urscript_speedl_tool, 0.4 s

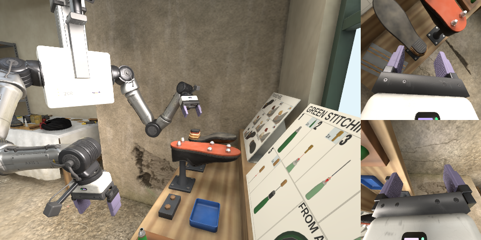R -237 355 405, 12 99 8, -98 10 19, 94. L 66 166 856, 24 72 -65, -94 -1 -35, 69. Base. Camera 456, 0 23 97, 100 0 0

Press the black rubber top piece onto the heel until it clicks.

halt
